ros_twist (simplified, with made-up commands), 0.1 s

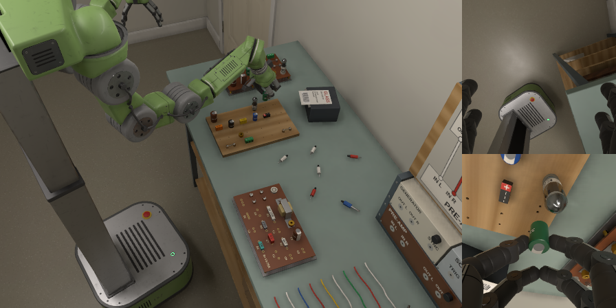R 672 -97 92, 39 5 -92, -13 99 0, 17, tips 19 -16 146, 18 17 146, -18 7 143, -18 -7 143. L 441 448 190, 0 0 -100, 80 -60 0, 126, tips 18 74 147, 18 -74 147, -18 -74 147, -18 74 147. Base. Camera -102 -962 1124, 36 52 -77, 82 -58 -1

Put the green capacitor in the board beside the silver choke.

right_twist: {linear: {x: 0.000, y: 0.000, z: 0.000}, angular: {x: 0.00, y: 0.00, z: 0.00}}
right_gripper: {position: 0.002}
right_thumb: {thumb_x: 0.000, thumb_y: 0.000, thumb_z: 0.000}
right_index: {index_x: 0.000, index_y: 0.000, index_z: 0.000}
right_middle: {middle_x: 0.000, middle_y: 0.000, middle_z: 0.000}
right_ring: {ring_x: 0.000, ring_y: 0.000, ring_z: 0.000}
left_twist: {linear: {x: 0.000, y: 0.000, z: 0.000}, angular: {x: 0.00, y: 0.00, z: 0.00}}
left_gripper: {position: 0.126}
left_thumb: {thumb_x: 0.000, thumb_y: 0.000, thumb_z: 0.000}
left_index: {index_x: 0.000, index_y: 0.000, index_z: 0.000}
left_middle: {middle_x: 0.000, middle_y: 0.000, middle_z: 0.000}
left_ring: {ring_x: 0.000, ring_y: 0.000, ring_z: 0.000}
cmd_vel: {linear: {x: 0.000, y: 0.000}, angular: {z: 0.00}}
